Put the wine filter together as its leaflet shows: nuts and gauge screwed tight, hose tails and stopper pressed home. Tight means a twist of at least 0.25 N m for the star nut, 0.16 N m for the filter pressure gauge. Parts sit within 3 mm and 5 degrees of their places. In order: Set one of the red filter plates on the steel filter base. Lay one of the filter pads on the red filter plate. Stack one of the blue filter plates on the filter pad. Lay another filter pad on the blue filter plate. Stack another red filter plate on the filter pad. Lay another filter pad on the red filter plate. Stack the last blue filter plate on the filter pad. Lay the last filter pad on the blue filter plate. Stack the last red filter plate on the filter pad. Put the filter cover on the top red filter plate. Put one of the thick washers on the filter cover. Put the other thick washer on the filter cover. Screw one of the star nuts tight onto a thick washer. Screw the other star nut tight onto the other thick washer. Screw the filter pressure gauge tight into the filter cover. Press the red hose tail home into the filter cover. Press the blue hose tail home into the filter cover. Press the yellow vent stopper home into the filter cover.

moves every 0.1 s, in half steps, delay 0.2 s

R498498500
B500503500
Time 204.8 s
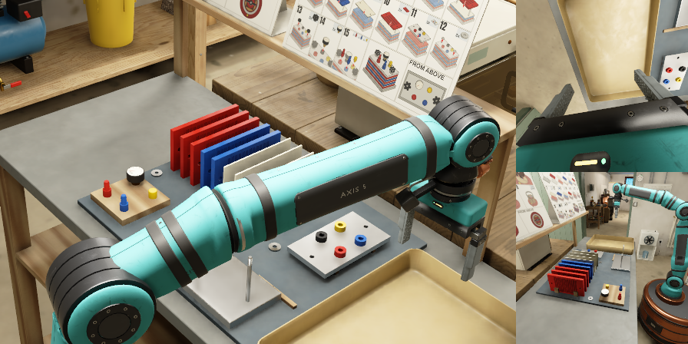C534 R579714513500600500429500570110

B500511500
R494496501 B501521500
B502532500
B502541500
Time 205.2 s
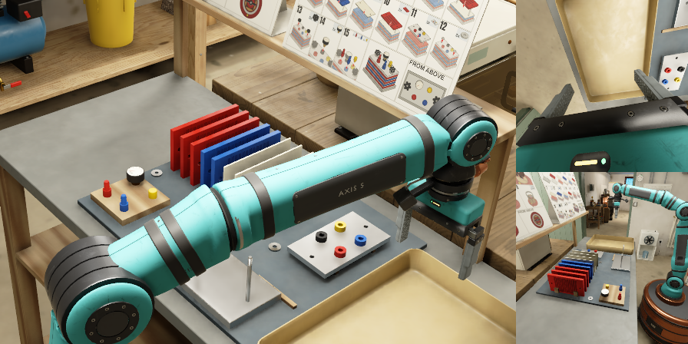C534 R576714517500600500429500570110

B502550500
B502556500
B503562500
B503565500
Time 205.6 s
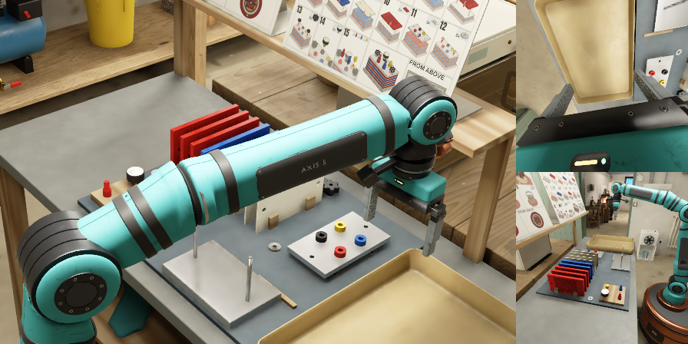C534 R562714532500600500429500570110

R498498500 B503567500
B503567500
B503566500
B502563500
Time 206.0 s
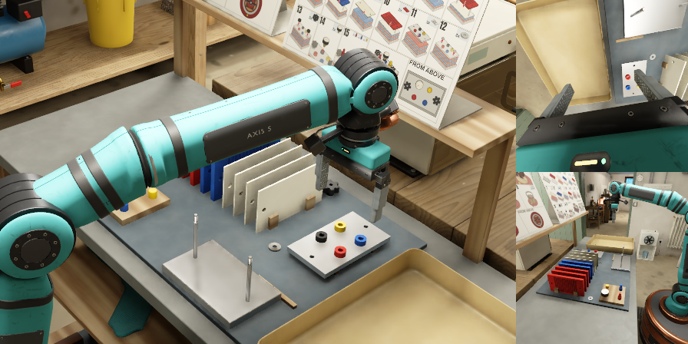C534 R542714553500600500429500570110

B502557500
B502551500
B502543501
B502534501
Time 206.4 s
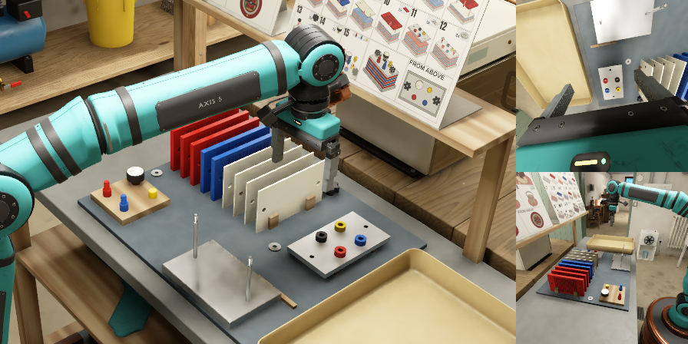C534 R525714571500600500429500570110

B501523500
B501513500
hold
hold
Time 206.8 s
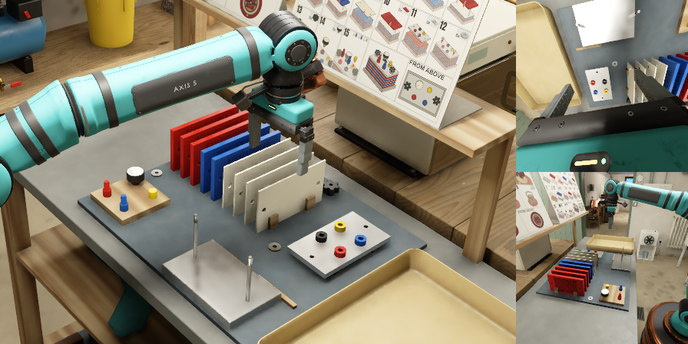C534 R517714580500600500429500570110

hold
hold
hold
R493500514499500496460
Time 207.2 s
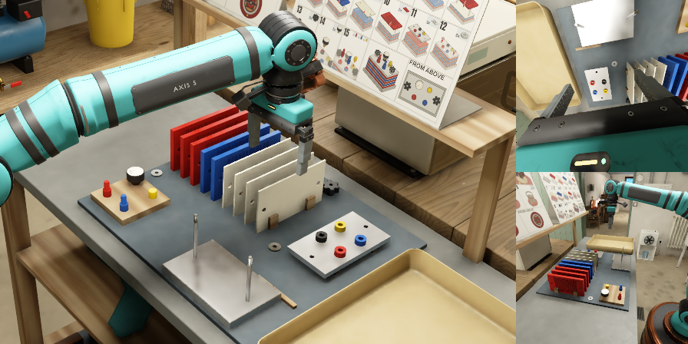C534 R518714580500600500429500570110

R486504533500502492460
R474512566503502483460
R464518595504504477460
R456522617507502472462
R452526628510502469500
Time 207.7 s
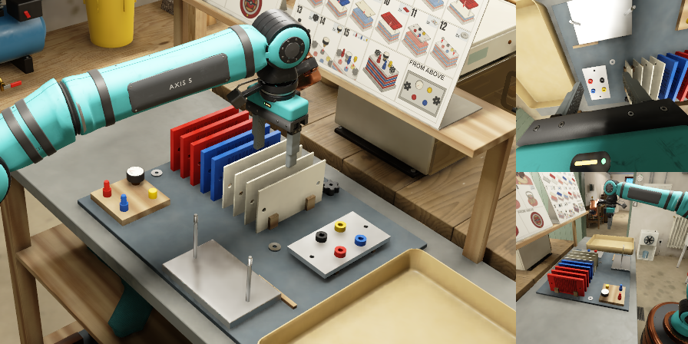C534 R516716587505600500430504571053

R451528632512502469500
R449530634515502471500
R450530636517502472500
R450532636519500474500
